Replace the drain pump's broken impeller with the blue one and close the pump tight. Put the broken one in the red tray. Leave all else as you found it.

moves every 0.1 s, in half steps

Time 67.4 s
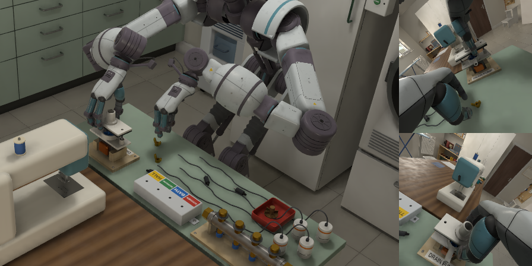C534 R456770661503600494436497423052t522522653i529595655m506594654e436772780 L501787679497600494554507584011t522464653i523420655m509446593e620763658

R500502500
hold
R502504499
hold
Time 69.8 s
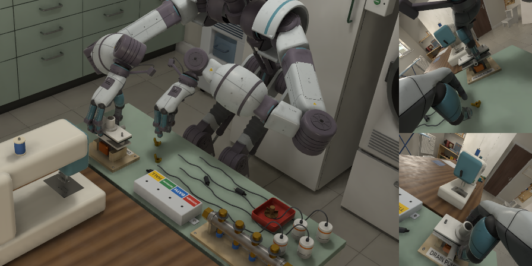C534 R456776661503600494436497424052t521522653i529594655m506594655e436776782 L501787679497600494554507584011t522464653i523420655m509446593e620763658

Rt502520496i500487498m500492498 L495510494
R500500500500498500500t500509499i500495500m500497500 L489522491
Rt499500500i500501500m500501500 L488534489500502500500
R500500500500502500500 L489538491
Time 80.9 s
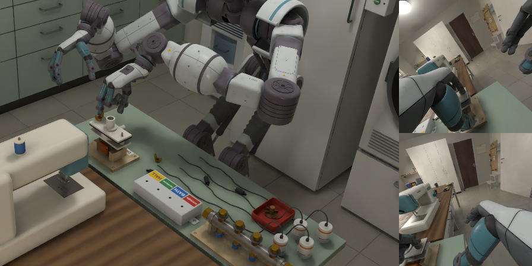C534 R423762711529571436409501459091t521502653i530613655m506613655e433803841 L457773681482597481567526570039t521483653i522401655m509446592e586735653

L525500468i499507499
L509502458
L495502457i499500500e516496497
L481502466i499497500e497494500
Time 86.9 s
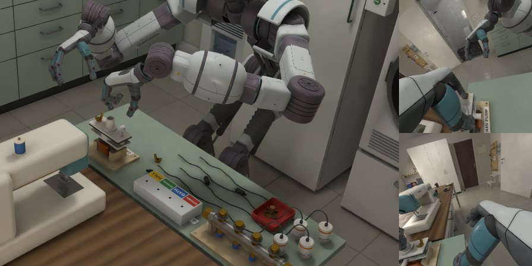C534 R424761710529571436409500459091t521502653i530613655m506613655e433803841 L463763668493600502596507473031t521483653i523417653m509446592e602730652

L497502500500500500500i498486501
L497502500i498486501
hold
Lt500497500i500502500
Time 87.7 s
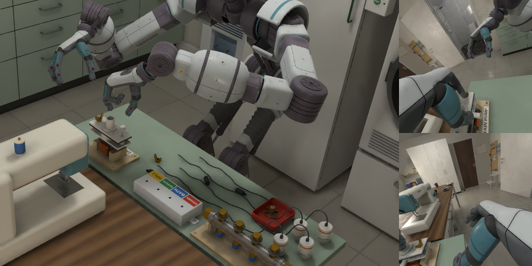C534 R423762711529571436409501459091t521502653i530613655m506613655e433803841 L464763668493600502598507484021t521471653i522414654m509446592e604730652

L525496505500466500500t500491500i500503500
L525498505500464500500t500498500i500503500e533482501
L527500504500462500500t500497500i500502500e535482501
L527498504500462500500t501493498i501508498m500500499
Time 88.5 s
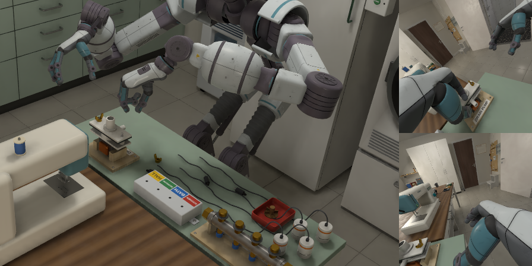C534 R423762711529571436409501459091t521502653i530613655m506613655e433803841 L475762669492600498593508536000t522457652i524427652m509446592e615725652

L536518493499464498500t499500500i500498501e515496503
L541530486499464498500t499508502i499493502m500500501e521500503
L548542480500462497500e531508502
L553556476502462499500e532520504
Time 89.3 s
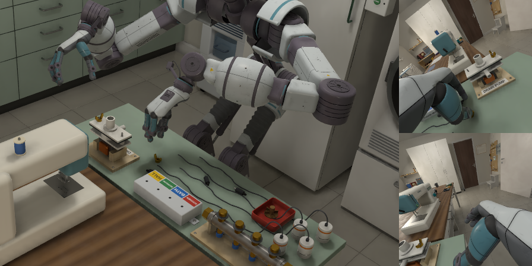C534 R423761711529571436409501459091t521502653i530613655m506613655e433803841 L496782660495600495562507578011t521464653i524420655m509446593e628731654

L537544479500476497500
L524530485499484498500
L512514492
L504504499500496500500
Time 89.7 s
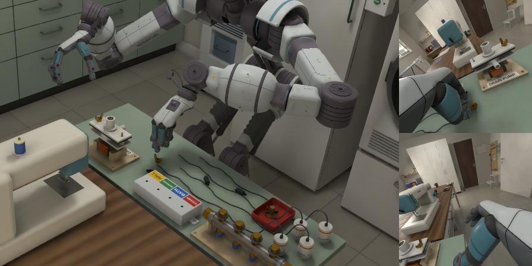C534 R423762711529571436409501459091t521502653i530613655m506613655e433803841 L500787657496600494554507584011t521464653i524420655m509446593e630734655

hold
hold
L499510490499504498500
L499522480499506498500
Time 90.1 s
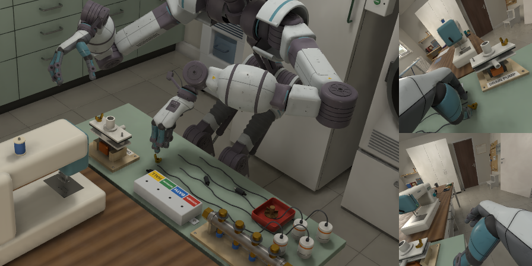C534 R423762711529571436409501459091t521502653i530613655m506613655e433803841 L500788657496600494555507584011t521464653i524420655m509446593e630734655

L499534477500506500500e513504502
L497538479500506500500
L498534486
L499530496500502500500
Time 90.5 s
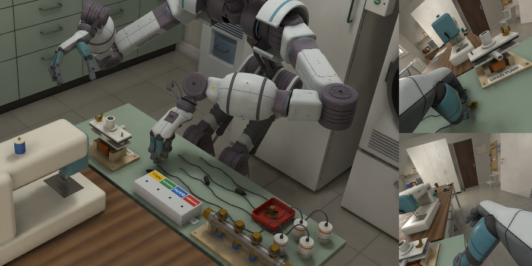C534 R423762711529571436409501459091t521502653i530613655m506613655e433803841 L500795653497600494558507581011t521464653i524420655m509446593e632736655

L500516500
L500506500
hold
hold
L500500500500498500500t500497500i499500500
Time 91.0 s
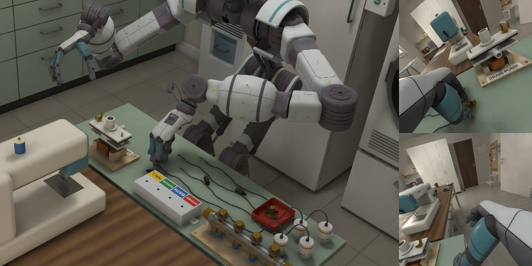C534 R423762711529571436409501459091t521502653i530613655m506613655e433803841 L500797653496600494558507581011t521464653i524420655m509446593e632737655

Lt500494500i500504501
L498500501t500494500
L498500501500502500500t500494500i501505500
Lt500495500i501507500
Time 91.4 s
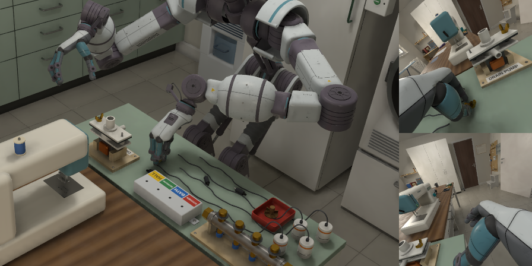C534 R423762711529571436409501459091t521502653i530613655m506613655e433803841 L500797653496600494558507581001t521457654i524425655m509446593e631737655

Lt500495500i501507500
Lt500495500i501507500
Lt500495500i501507500
Li500503499
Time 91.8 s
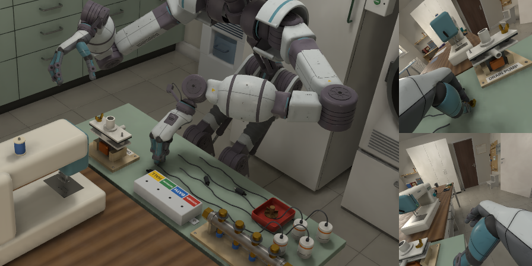C534 R423762711529571436409501459091t521502653i530613655m506613655e433803841 L500797653496600494558507581000t521453654i525431656m509446593e632737655

L500498500t501495498i501507498m500500499
L500484500t501491496i501510496m500500496
L500464500t502486495i502511496
L500434500t502484495i502508497m500500496e502472499
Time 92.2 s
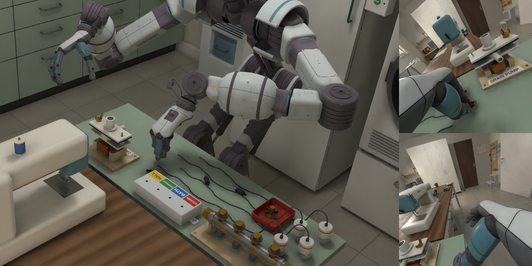C534 R423762711529571436409501459091t521502653i530613655m506613655e433803841 L500792653496600494558507581000t521455654i525436655m509446589e632736655

L501412502t502485495i501507497m500500496e499462498
L497394500i501506497m500500496e493458498
L492392499e485458497
L469404495500492500500i501506497m500500496e455462491
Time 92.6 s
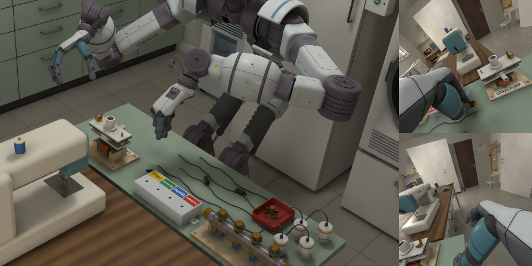C534 R423761711529571436409500459091t521502653i530613655m506613655e433803841 L499771653496600494558507581000t521455654i525436655m509446585e631728655

L444424490500484500500e425468485
L416456485502476499500i501506497m500500496e386476484
L398480482500470497500e368480487
L401500482499470498500i501506497m500499497
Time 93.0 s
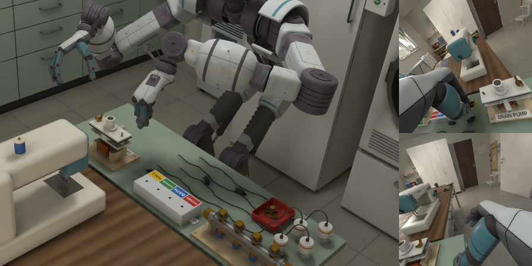C534 R423762711529571436409501459091t521502653i530613655m506613655e433803841 L481763650498600495542506590000t521455654i525436655m509446580e611722652

L413504485497472500500
L444516490498482501500
L472522495498492501500
L492518497
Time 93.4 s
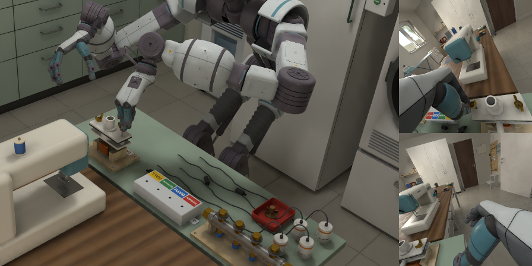C534 R423762711529571436409501459091t521502653i530613655m506613655e433803841 L471766648498600494532506594000t521455654i525436655m509445579e595723652

L499508498
hold
hold
hold
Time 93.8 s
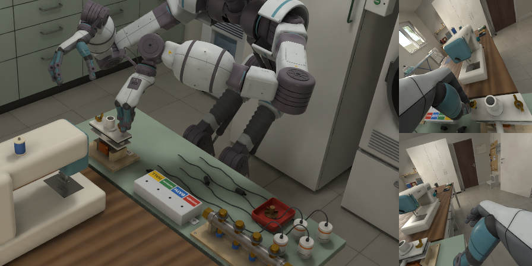C534 R423762711529571436409501459091t521502653i530613655m506613655e433803841 L471766648498600493532507594000t521455654i525436655m509445579e594724652

L500504500
L502506499
L502508499
L500506500
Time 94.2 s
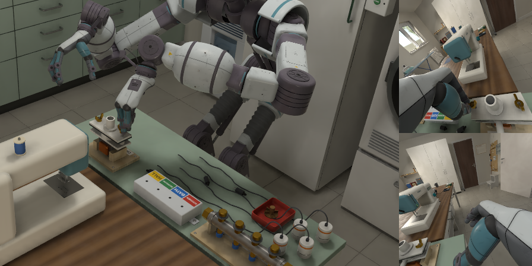C534 R423762711529571436409501459091t521502653i530613655m506613655e433803841 L471767648498600493532507594000t521455654i525436655m509445579e595724652

L500506500t503485495i501506497m500499500
L500504500
L500504500
hold
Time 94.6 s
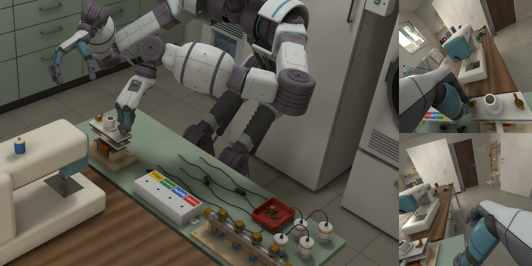C534 R423761711529571436409500459091t521502653i530613655m506613655e433803841 L471768648498600493532507594000t521455653i525436655m509444579e595725652

L500504500
L500504500
L500502500
L500502500
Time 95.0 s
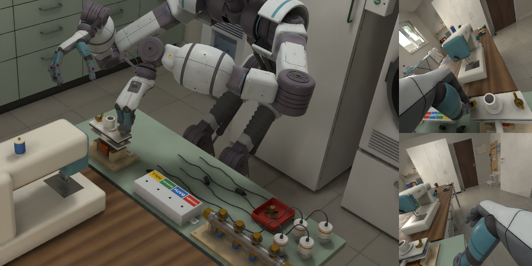C534 R423762711529571436409501459091t521502653i530613655m506613655e433803841 L471769648498600493532507594000t521455654i525436655m509444579e595725652

L498506501
L498508501e500496500
L498506501
hold
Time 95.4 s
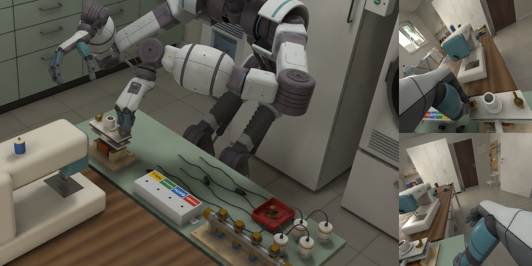C534 R423762711529571436409501459091t521502653i530613655m506613655e433803841 L471770648498600493532507594000t521455653i525436655m509444579e595725652

hold
L498502501500498500500t502492498i501503499
Lt500501500i500499500
hold
L498502501500502500500
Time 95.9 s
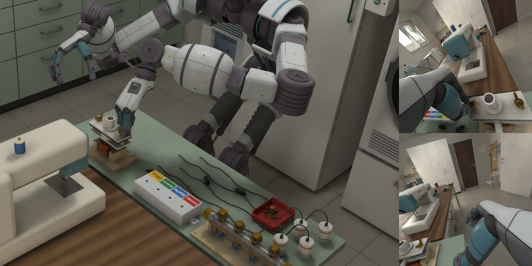C534 R423762711529571436409501459091t521502653i530613655m506613655e433803841 L471770647498600493531507595000t521457654i525435655m509444579e594725652

Lt501500500i499498501
Lt501501500
L500502503498504501500t501504499i499493501m500500501
L501502504498506501500t501508499i498486500m500501506
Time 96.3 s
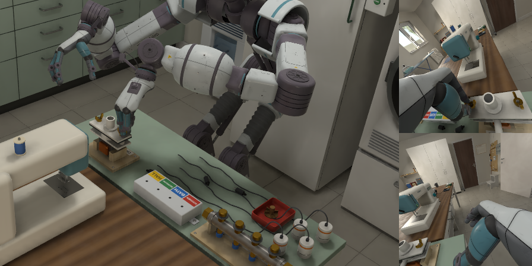C534 R423762711529571436409501459091t521502653i530613655m506613655e433803841 L471770648498600493533507594000t521458653i525434655m509444579e595725652

L502502506496510501500t500511499i497478499m500500507
L502502506494516502500t500511500i498482497m500500507
L504504507491520505500t500510501i499490499m500499505
L504506507492522506500t500510500i499495500
